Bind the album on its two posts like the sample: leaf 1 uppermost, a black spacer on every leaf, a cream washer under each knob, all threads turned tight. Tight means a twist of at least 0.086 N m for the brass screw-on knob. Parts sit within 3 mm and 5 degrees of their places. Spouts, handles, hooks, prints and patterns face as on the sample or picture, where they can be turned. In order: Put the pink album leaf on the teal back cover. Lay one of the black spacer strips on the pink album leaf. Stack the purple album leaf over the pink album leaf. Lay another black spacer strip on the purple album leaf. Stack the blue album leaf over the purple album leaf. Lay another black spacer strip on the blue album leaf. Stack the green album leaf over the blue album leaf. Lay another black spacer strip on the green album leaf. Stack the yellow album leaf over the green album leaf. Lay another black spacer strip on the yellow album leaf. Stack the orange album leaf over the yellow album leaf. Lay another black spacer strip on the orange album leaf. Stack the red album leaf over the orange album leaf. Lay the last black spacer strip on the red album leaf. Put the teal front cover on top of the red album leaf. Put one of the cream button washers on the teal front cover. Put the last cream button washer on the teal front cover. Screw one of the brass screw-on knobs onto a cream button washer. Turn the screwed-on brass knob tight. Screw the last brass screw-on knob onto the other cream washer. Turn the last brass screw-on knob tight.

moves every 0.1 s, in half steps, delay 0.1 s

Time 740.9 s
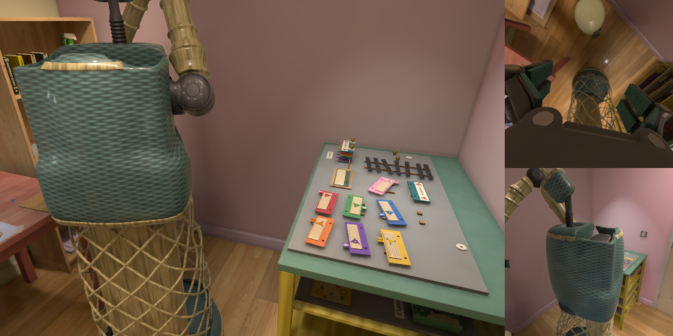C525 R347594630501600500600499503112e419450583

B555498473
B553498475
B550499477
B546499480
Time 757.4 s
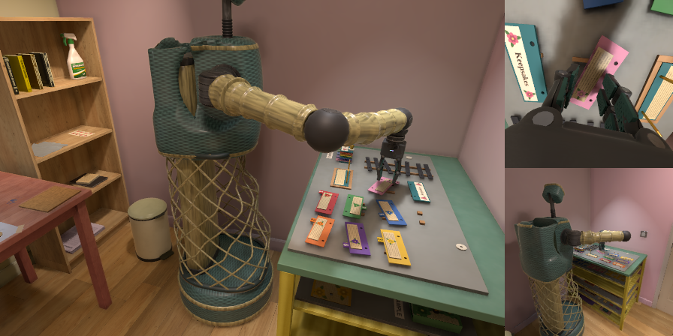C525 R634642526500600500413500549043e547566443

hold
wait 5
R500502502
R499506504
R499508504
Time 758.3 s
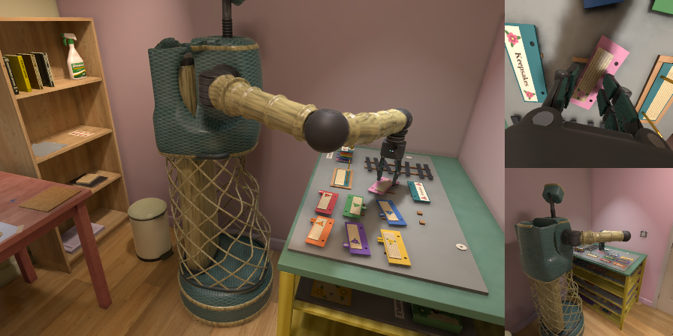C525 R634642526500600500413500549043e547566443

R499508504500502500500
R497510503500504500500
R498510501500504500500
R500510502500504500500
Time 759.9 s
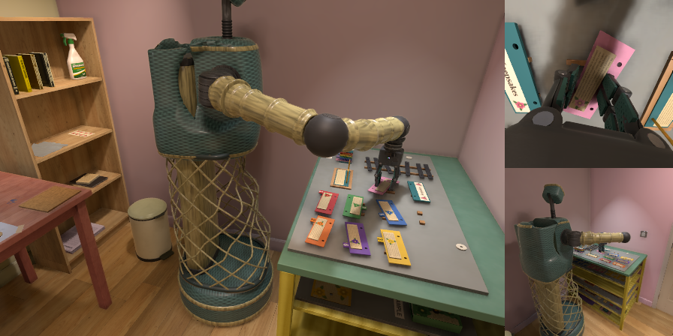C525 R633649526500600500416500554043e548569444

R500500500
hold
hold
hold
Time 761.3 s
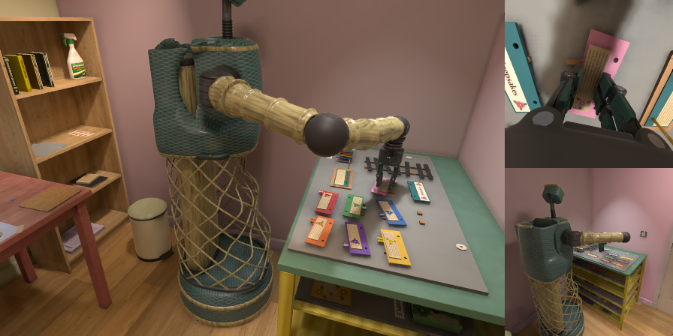C525 R634649526500600500416500554031e548569444

R500468500500498500500
R497440503500490500500e495478495
R492424506500478500500e495472495
R488432507500462500500e495468495
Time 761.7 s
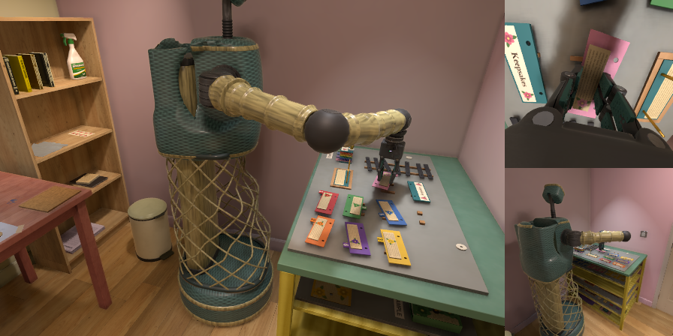C525 R633640527500600500413500549031e548566443

R485450511500448500500e495472495
R483468512500442502500e495482495
R481476512500442502500e497490497
R479484511500442500500e495492497
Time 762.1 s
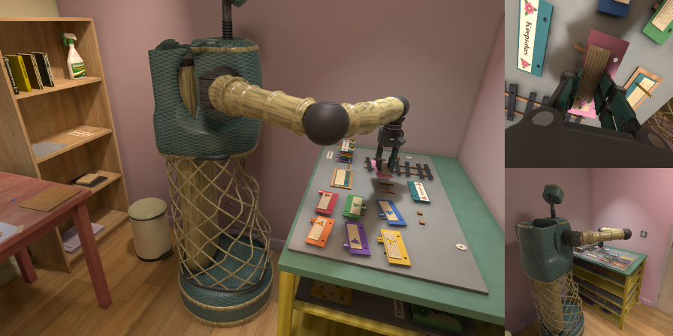C525 R630630529500600500401500512031e546560442

R478488513500440500500e493494494
R478490515500436500500e498496500
R475490517500430500500e498494500
R471494518500424500500e495496497
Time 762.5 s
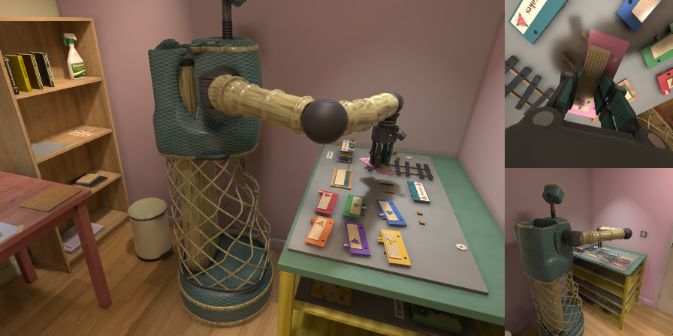C525 R625628531500600500406500466031e545559441

R470496519500422500500e497500497
R469500519500422502500
R470500519500422500500e498496500
R469502519500420500500e495500497
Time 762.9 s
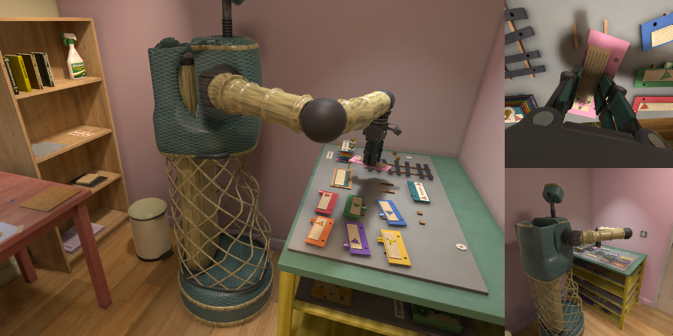C525 R618627535500600500440500420031e544558440

R469498519500420500500e498502500
R471496518500422500500e497500497
R470500519500422500500e497500497
R469502519500420502500
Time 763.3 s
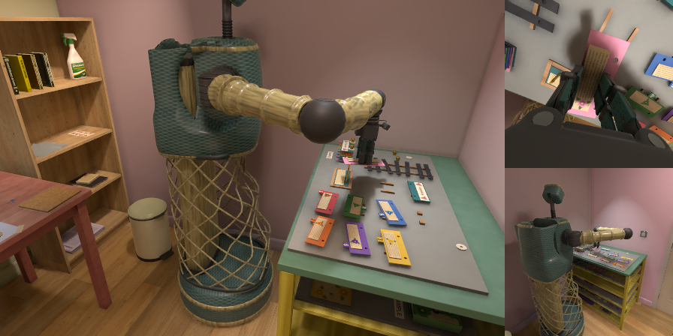C525 R612627539501600500496500400031e543558440

R469500519500420502500e499498498
R470498519500420500500
R469500519500420500500e501502502
R466500520500422500500e501504502
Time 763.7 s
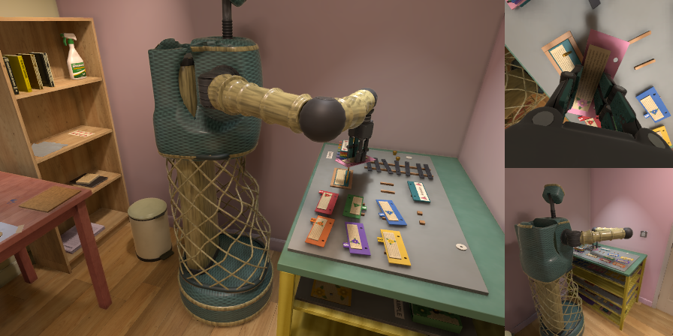C525 R605627543500600500553500415031e543557440

R463500524500422500500e502504500
R454502528500428500500e503500505
R447508532500438500500e503500503
R456514526500462500500e504510501
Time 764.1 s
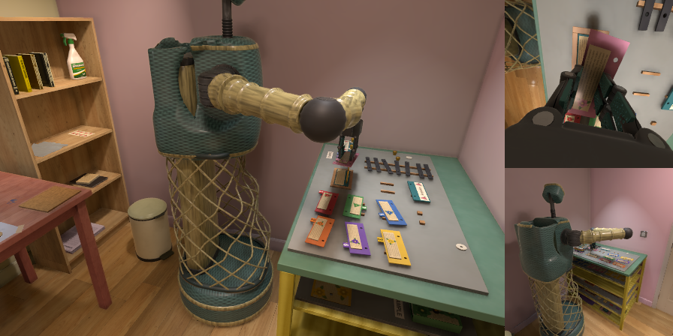C525 R596628548500600500590500456031e544558440

R473512516500486500500
R487514509
hold
hold
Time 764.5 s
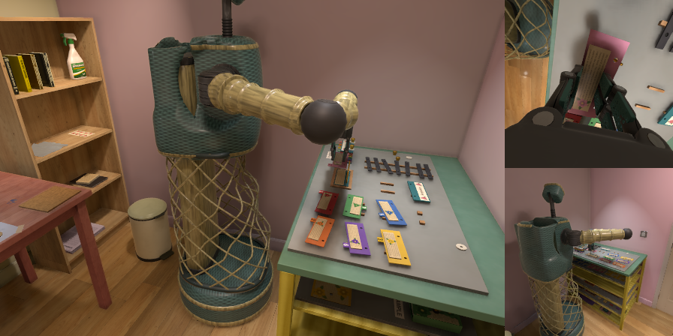C525 R591630552500600500594500467031e544559440

R500498500500500500500
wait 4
R500500500
R505500497
R507500496
R508500494
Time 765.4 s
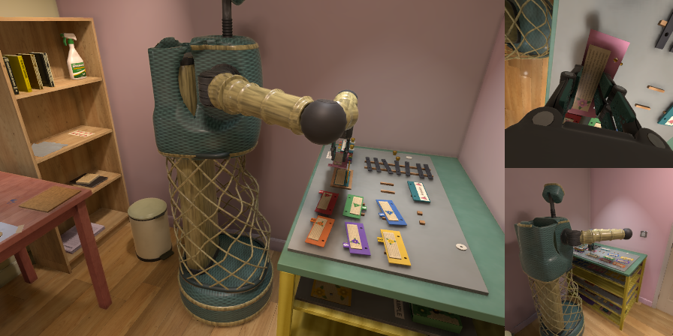C525 R591630551500600500594500467031e544559440

R508500494
R510500494
R510502494
R507504496
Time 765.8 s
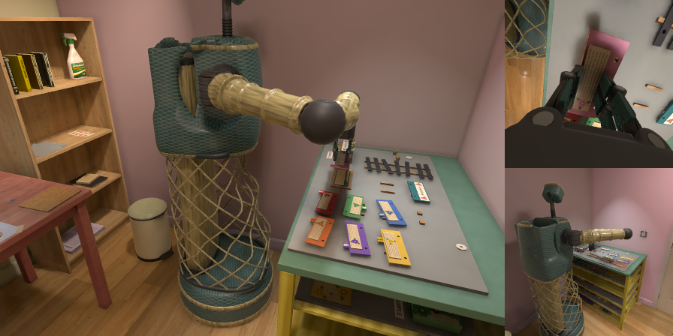C525 R593630550500600500595500467031e544559440

R505506497
R502508499
R500510500500498500500
R500510500
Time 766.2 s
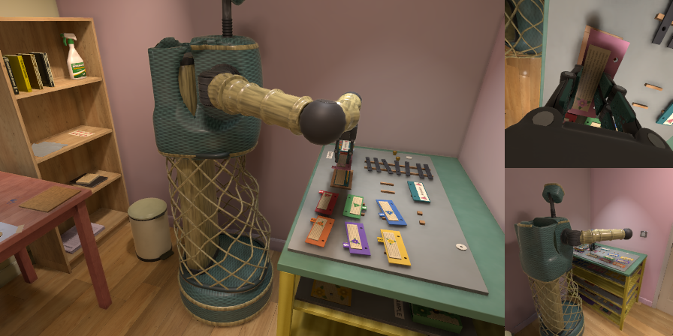C525 R594632549500600500594500467031e544559440

R500510502
R500510502e501512502
R500510502
R500508500
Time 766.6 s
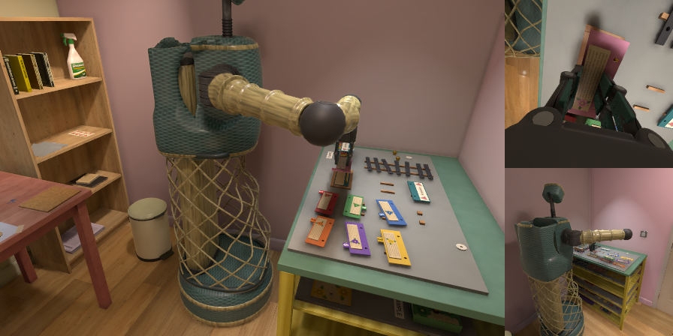C525 R594634549500600500595500468031e544561440

R500506500
hold
hold
hold
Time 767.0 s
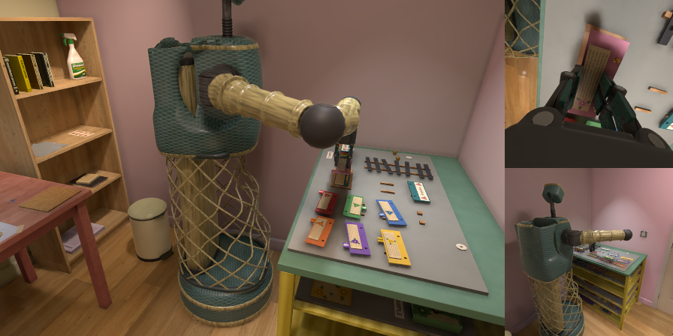C525 R594636549500600501595500468031e544562440

R502512500
R502528500
R500546500e503526505
R500554500e503530505
